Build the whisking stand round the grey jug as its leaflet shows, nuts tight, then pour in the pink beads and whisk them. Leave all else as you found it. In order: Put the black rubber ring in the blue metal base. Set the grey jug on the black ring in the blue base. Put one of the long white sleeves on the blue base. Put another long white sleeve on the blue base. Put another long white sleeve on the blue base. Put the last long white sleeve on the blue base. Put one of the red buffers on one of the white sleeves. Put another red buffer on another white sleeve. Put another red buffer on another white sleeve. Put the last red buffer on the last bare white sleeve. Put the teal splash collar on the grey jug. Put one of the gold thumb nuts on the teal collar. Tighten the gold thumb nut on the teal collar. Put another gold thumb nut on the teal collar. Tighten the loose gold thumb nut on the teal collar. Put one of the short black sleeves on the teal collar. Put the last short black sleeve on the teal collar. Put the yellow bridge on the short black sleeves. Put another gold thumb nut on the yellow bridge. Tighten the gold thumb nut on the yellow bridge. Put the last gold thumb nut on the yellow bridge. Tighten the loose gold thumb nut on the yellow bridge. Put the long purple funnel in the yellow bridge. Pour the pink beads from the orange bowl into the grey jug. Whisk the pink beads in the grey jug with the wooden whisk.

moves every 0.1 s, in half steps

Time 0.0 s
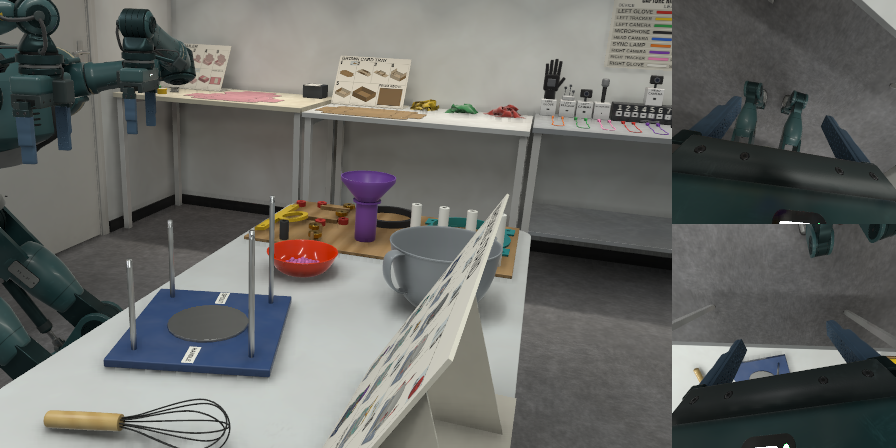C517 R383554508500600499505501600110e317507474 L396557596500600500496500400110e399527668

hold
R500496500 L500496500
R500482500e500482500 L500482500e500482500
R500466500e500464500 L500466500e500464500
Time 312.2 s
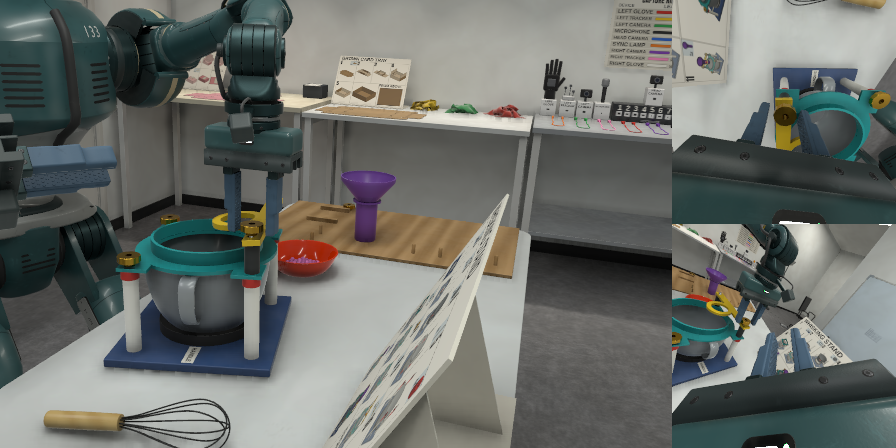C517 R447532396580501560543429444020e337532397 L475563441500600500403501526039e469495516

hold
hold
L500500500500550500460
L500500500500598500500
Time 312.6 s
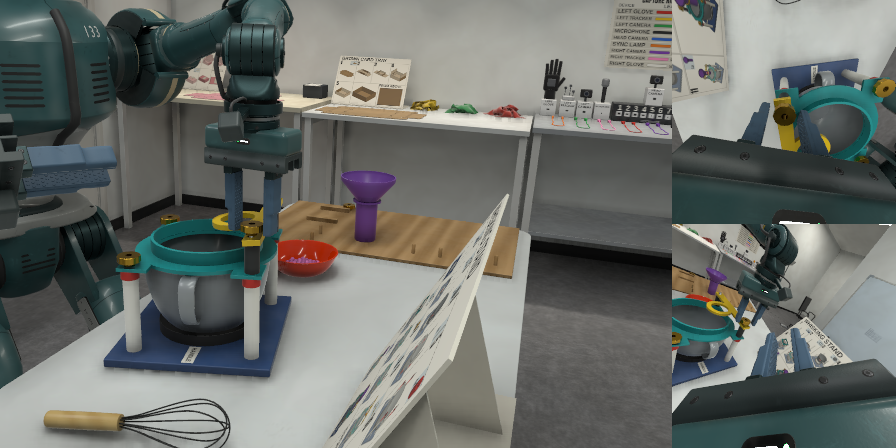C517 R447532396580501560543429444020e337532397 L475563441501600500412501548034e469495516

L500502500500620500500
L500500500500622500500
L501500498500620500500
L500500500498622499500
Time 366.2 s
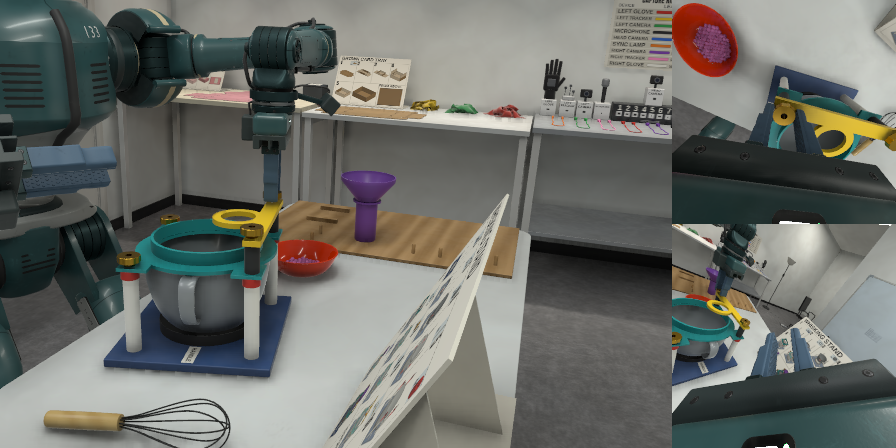C517 R447532396580501560543429444020e337532397 L477563485500600500489500401028e489509560

L503500502503624500500
L503500502501624498500
L503500502501622498500
L504500501501622498500e500498500
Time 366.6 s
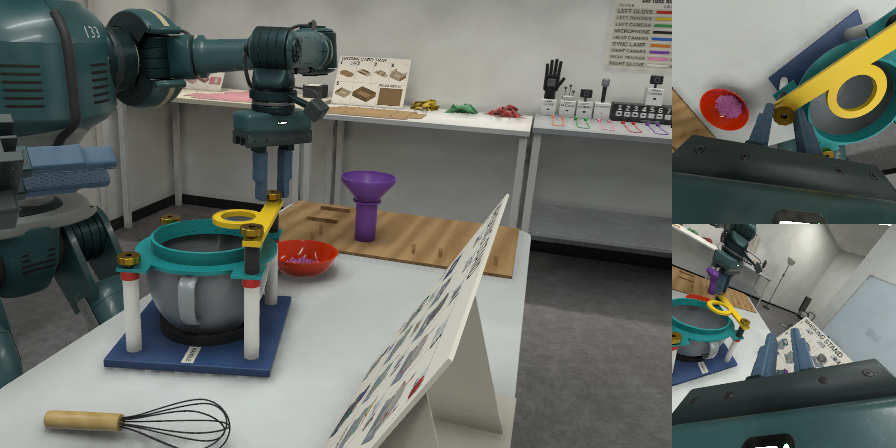C517 R447532396580501560543429444020e337532397 L477563485500600500415500447028e489511560

L504500501501614498500
L504500501501572498500
L504500501501528498500
hold
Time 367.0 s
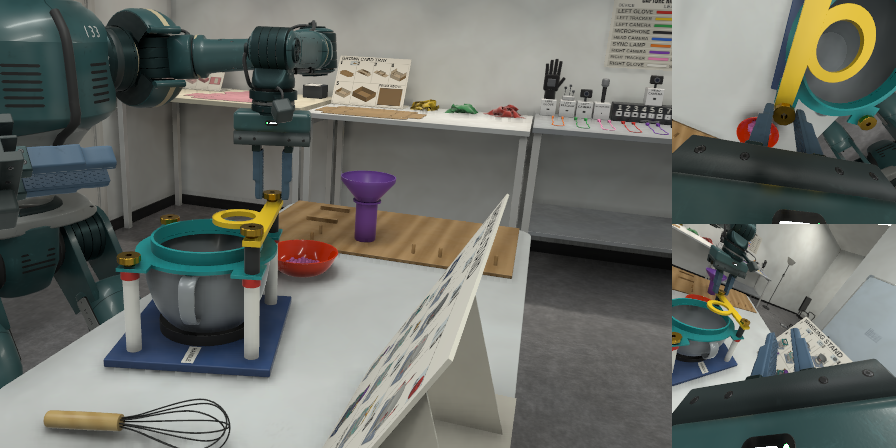C517 R447532396580501560543429444020e337532397 L477563485501600500400501499028e489511560

hold
L500500500500500500500
hold
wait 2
L503500500501450498515
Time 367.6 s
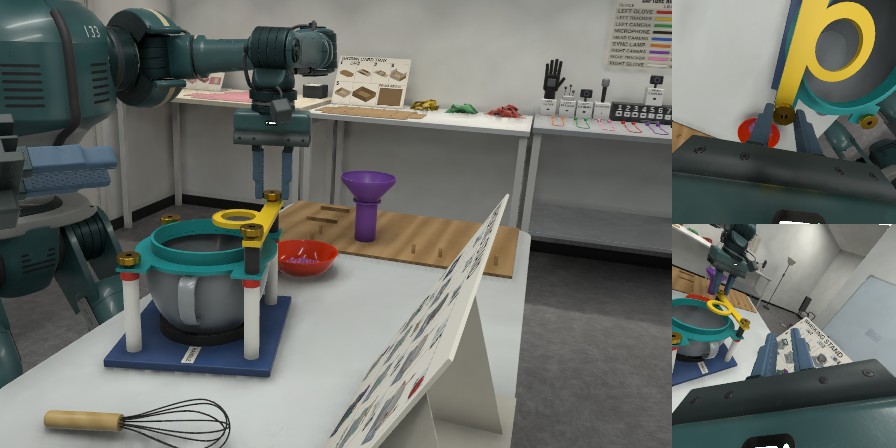C517 R447532396580501560543429444020e337532397 L477563485501600500400501500028e489511560

L504500501501402498512
L503500500498382499500
L500500500498378499500
L500500500498378499500e499488502
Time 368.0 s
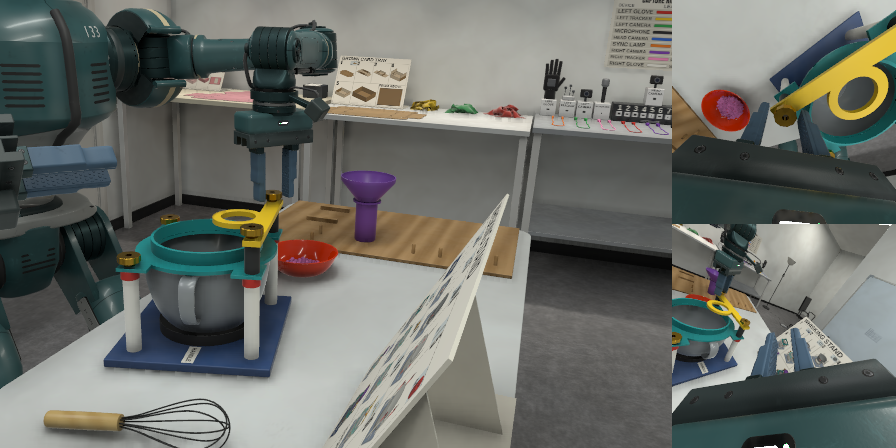C517 R447532396580501560543429444020e337532397 L478563485501600501429501430040e489511560

L500500500498378499500
L500498500498378499500
L498500499498378499500
L500500500498378499500
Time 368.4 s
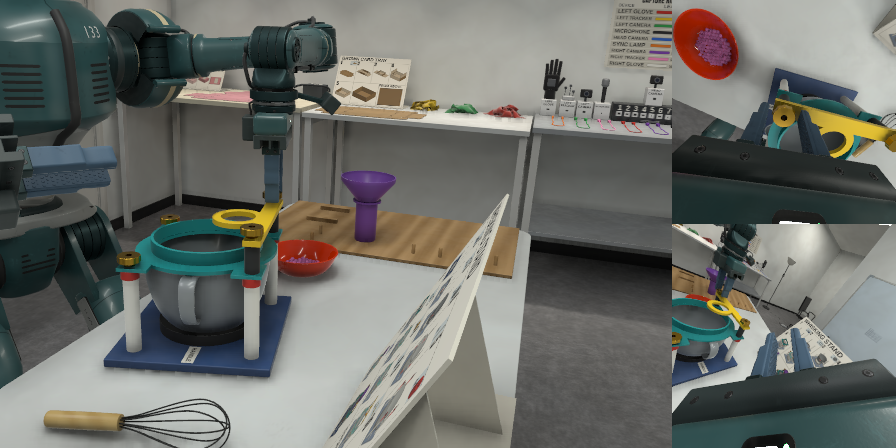C517 R447532396580501560543429444020e337532397 L478563485502600501510500401040e489509559

L500500500497376500500
L500500500497376500500e499490502
L500500500498378499500
L500498500498378499500
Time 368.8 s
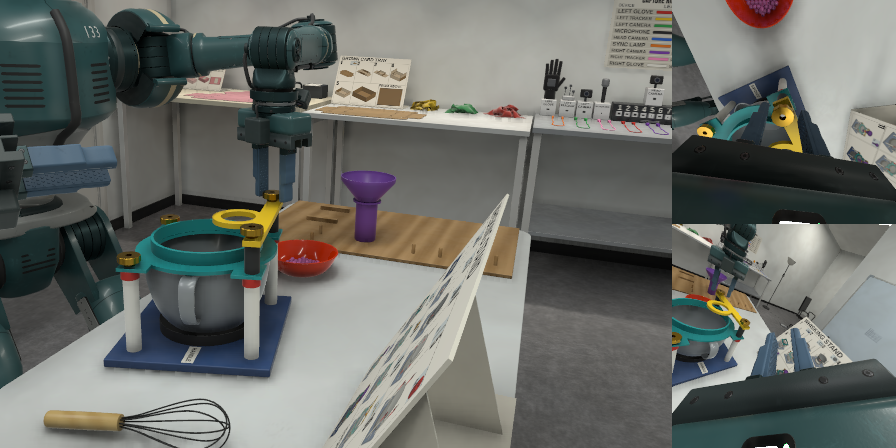C517 R447532396580501560543429444020e337532397 L478563485502600500584499446040e489507560

L500500500498378499500
L500500500500376500500
L500500500500376500500e498488499
L500500500498376499500
